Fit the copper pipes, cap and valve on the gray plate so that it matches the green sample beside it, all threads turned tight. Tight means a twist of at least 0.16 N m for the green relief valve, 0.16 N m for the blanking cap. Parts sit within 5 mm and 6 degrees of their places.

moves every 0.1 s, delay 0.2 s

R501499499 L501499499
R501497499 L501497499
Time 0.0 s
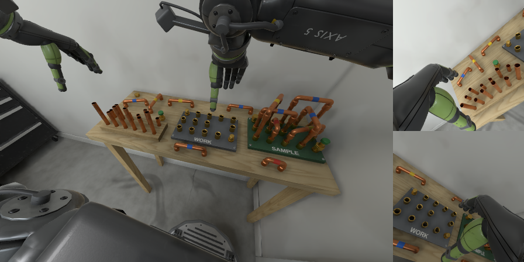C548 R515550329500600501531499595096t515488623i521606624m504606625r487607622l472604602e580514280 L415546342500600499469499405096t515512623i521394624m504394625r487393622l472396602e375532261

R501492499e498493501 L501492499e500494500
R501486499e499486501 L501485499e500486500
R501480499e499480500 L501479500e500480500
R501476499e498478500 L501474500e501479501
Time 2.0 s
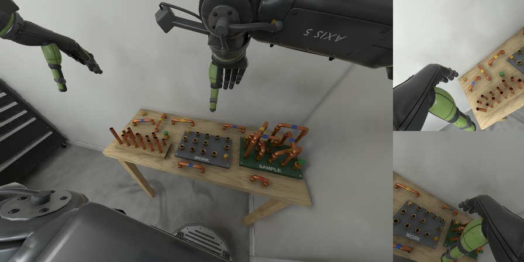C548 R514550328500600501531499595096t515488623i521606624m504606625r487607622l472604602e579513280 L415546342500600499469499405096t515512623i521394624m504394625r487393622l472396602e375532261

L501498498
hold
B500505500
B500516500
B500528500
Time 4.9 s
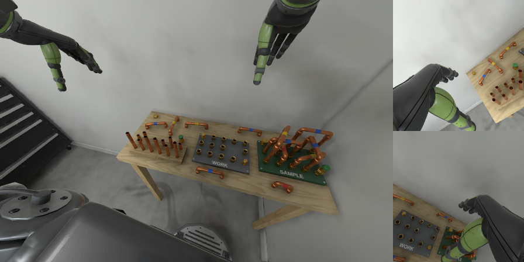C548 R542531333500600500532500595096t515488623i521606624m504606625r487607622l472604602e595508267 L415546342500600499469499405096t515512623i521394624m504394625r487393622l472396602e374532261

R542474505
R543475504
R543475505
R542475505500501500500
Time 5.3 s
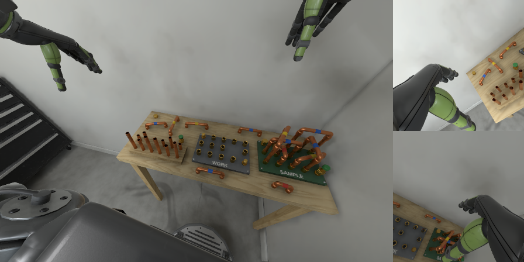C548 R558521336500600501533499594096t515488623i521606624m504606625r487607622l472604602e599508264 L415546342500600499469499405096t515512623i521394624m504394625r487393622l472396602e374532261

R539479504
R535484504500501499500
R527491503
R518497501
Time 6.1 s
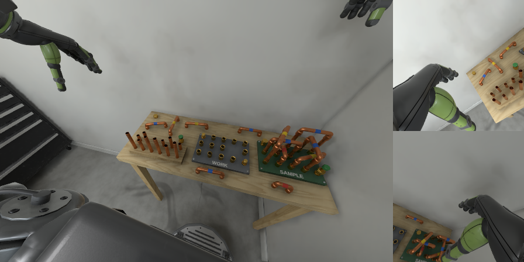C548 R585509340500600500534500594096t515488623i521606624m504606625r487607622l472604602e600507261 L414546342500600499469499405096t515512623i521394624m504394625r487393622l472396602e374532261

hold
hold
R501498497
hold
hold
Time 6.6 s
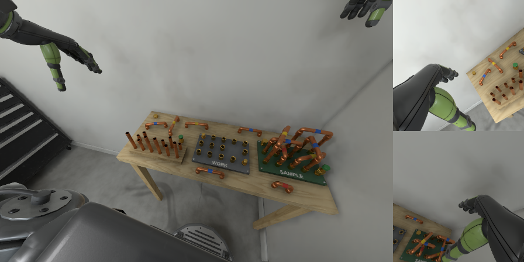C548 R585509340500600500534500594096t515488623i521606624m504606625r487607622l472604602e601507261 L414546342500600499469499405096t515512623i521394624m504394625r487393622l472396602e374532261

hold
hold
Li501500500r500508501l500501501
Li502500500m501500500r500538496l502520507
Lm502500500r502562471l505552498
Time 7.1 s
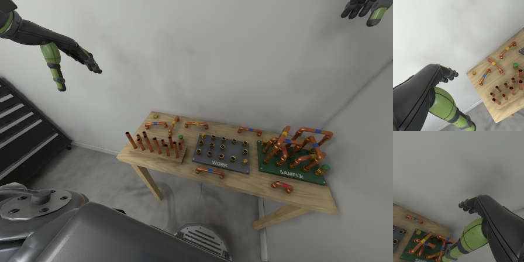C548 R585509340500600500534500594096t515488623i521606624m504606625r487607622l472604602e601506261 L414546342500600499469499405096t515512623i521394624m504394625r487395622l472396602e374532261

Li502500500r502552451l507562471
Lr503525452l505539452
Ll502512464
Lr500500491l500499484
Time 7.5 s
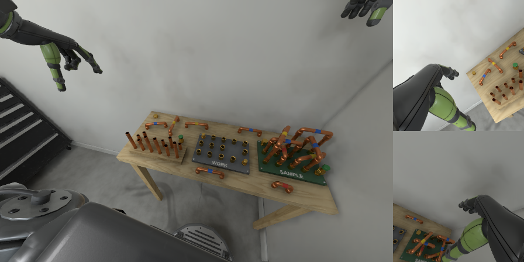C548 R585509340500600500534500594096t515488623i521606624m504606625r487607622l472604602e600506261 L414546342500600499469499405096t515512623i524395624m506394625r490460576l479462577e374532261

Lr500500498
L500500500l500499497
L498504504500498499500r500500499
L495512513499494498500e499511510
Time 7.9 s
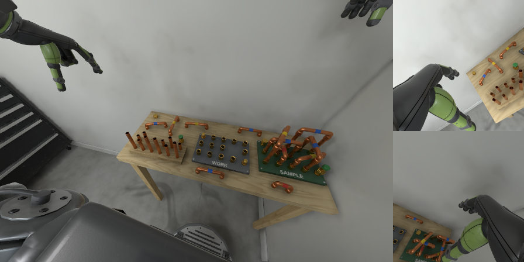C548 R585509340500600500534500594096t515488623i521606624m504606625r487607622l472604602e600506261 L414546342500600499469499405096t515512623i524395624m506394625r490460567l478461561e374532261

L492522523498490497500e499519519
L491534531498486496500e500526524
L492543538498484496500e502531528
L496551542497483497500e506533533
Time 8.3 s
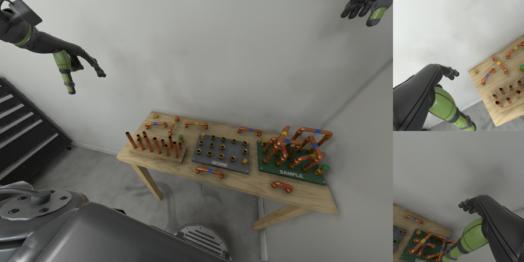C548 R585509340500600500534500594096t515488623i521606624m504606625r487607622l472604602e600507261 L411554350504600497479498402096t515512623i524395624m506394625r490460566l478460560e374537266

L502557543497483499500
L510561543498483501500e514536538
L517560541499484502500e519535536
L523554537501487504500e522531534
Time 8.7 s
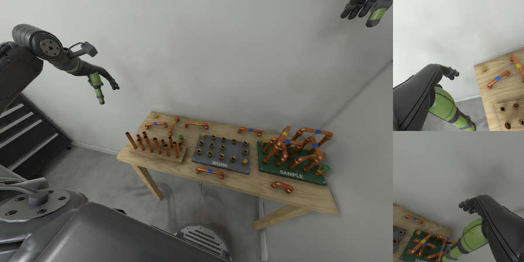C548 R585509340500600500534500594096t515488623i521606624m504606625r487607622l472604602e601507260 L412582371509599493508492401096t515512623i524395624m506394625r490460566l478460560e378555283

L526548531502490505500e524529531
L527539525503492505500e523523526
L525530519504494504500e521517522
L520520514504497504500e516513515
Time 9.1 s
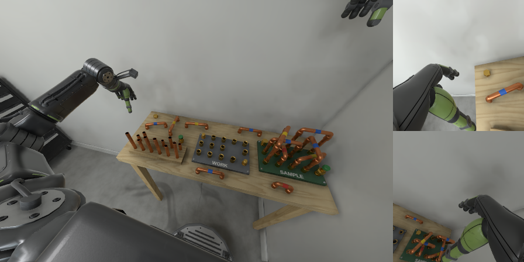C548 R585509339500600500534500594096t515488623i521606624m504606625r487607622l472604602e601506260 L420601384505600495523494403096t515512623i524395624m506394625r490460566l478460560e386565294

L513511507e511508510
L505503502501499501500
L501499499
hold
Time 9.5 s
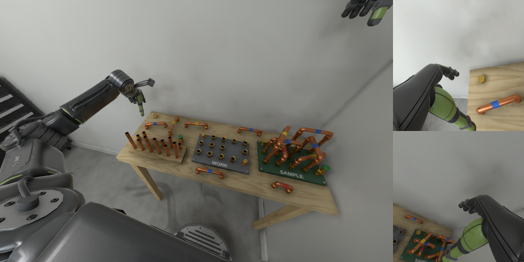C548 R584509339500600500534500594096t515488623i521606624m504606625r487607622l472604602e600506260 L427610390500600499527499404096t515512623i524395624m506394625r490460566l478460560e392571301

hold
hold
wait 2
L500497498
hold
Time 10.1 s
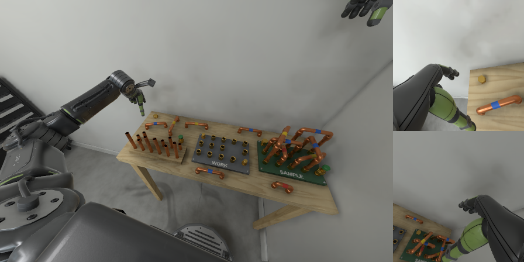C548 R584509339500600500534500594096t515488623i521606624m504606625r487607622l472604602e600506260 L427610390500600499527499404096t515512623i524395624m506394625r490460566l478460560e393571301

L501497498
L501498498
hold
L501500500t500491501i500512501m500509500
L502505504500498500500t500488501i500515501m500512500
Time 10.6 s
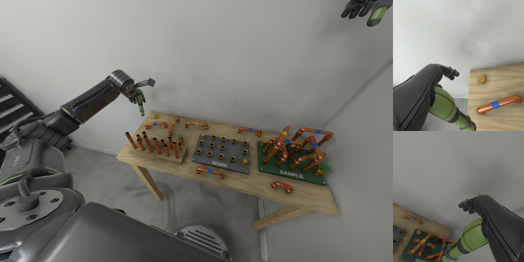C548 R584509339500600500534500594096t515488623i521606624m504606625r487607622l472604602e600506260 L427609390500600499527499404096t515512623i524395624m506394625r490460566l478460560e392571301

L503509508500497500500t500486501i500513500m500512500
L504510509500497500500t500488500i500511500m500512500
L504510509501496500500t500488500i500512500m500512500
L504511509501496500500t500488500i500512500m500512500
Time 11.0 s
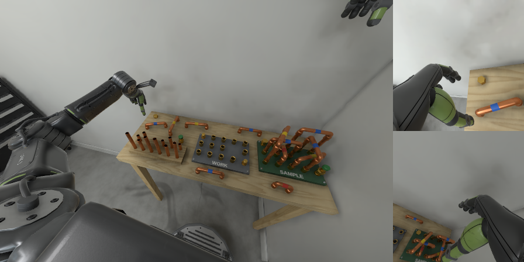C548 R584509339500600500534500594096t515488623i521606624m504606625r487607622l472604602e601506260 L428612392501600499530499405078t515500624i524409625m506405625r490460566l478460560e395572303

L503511508500496501500t500489500i500505500m500512500
L503510508500496501500t500497500i500504500m500505500
L504510509501497500500t500498500m500504500
L503510509501497500500
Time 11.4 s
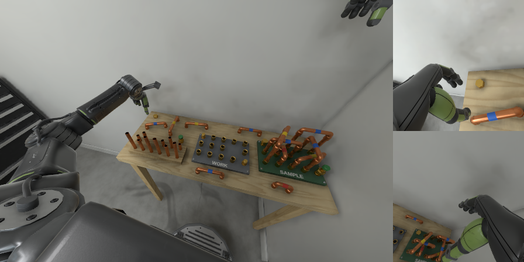C548 R584509339500600500534500594096t515488623i521606624m504606625r487607622l472604602e600506260 L429617396500600499535499406049t515486624i524422625m506421625r490460566l478460560e399575306

L503510508500496500500t500491499i499505499m500506499r500499499l501500499
L503510508500496500500t500498500i500502500m500501500r500499500l501501500
L503511508501497500500i500499500
L504511509501497500500r500500501
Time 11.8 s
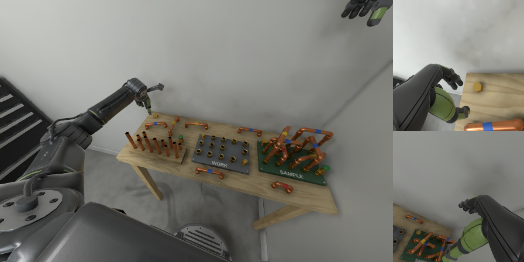C548 R584509339500600500534500594096t515488623i521606624m504606625r487607622l472604602e600506260 L430622400500600499540499408042t515482624i524426625m506425625r490460566l478460559e404578309

L503511508500496500500t500501500
L503510508500496500500
L503511508500497501500
L504511508501497501500
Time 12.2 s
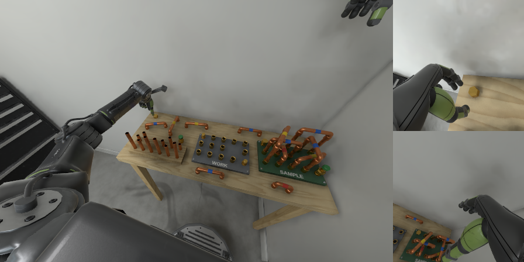C548 R584509339500600500534500594096t515488623i521606624m504606625r487607622l472604602e600506260 L431628405501600499545499411042t515482624i524425625m506425625r490460566l479461560e410580312

L503511507501497500500
L502511505
L502509503500498500500
hold
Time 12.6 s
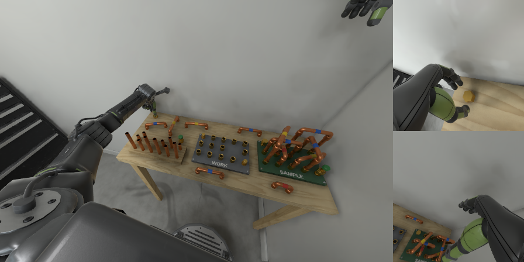C548 R584509339500600500534500594096t515488623i521606624m504606625r487607622l472604602e600506260 L432634409500600499550499413042t515482624i524425625m506425625r490460566l479461560e417582315

hold
L500498498
hold
L500499498500502500500
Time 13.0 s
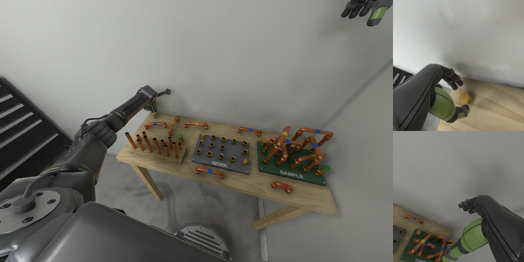C548 R584509339500600500534500594096t515488623i521606624m504606625r487607622l472604602e600506260 L433636410500600499551499414042t515482624i524425625m506425625r490460566l479461560e418583316

L500498498500505500500
L500498499501508500500
L500498499501511500500
L500498498500511500500
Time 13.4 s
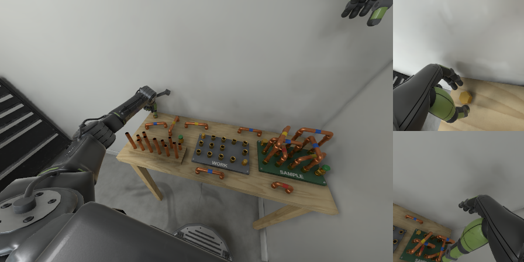C548 R584509339500600500534500594096t515488623i521606624m504606625r487607622l472604602e600506260 L432636410500600499546499411042t515482624i524425625m506425625r490460566l479461560e417583315

L500498498500509500500
L501499498500506500500
hold
hold
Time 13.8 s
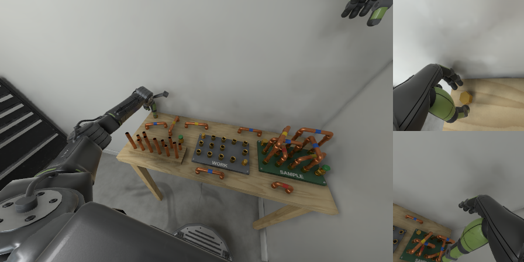C548 R584509339500600500534500594096t515488623i521606624m504606625r487607622l472604602e600506260 L432636410500600500533499405042t515482624i524425625m506425625r490460566l479461560e414583314

L500504499501502500500t500496500i500503500m500504500
L500509499501503500500t500495500i500505500m500505500
L500509499500502501500t500495500m500505500
L501505499t500496500i500505500m500505500
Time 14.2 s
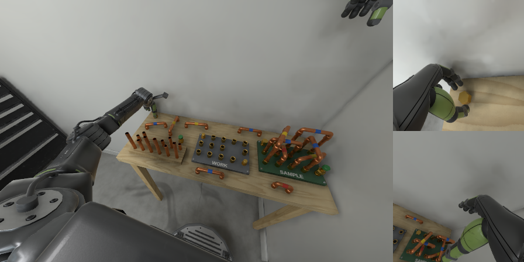C548 R584509339500600500534500594096t515488623i521606624m504606625r487607622l472604602e600506260 L432638410500600500530500405038t515480624i524426625m506427625r490460566l479461560e414583313

L501502499500501500500t500496500i500505500m500505500
Lt500496500i500505500m500505500
Lt500496500i500505500m501505500
Lt500495500i500505500m501505500
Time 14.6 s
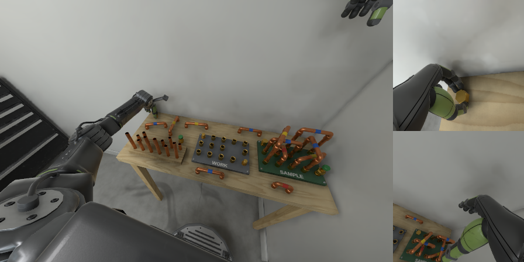C548 R584509339500600500534500594096t515488623i521606624m504606625r487607622l472604602e600506260 L432641410500600500528500404026t515475624i524433625m506434625r490460566l479461560e415584313

Lt500501500i500505500m500500499
Lt500495499i500501500m500503499
Lt501488497i499503499m499505498r500500498l500499498
Lt502481495i499506498m499508497r500500497l500500497
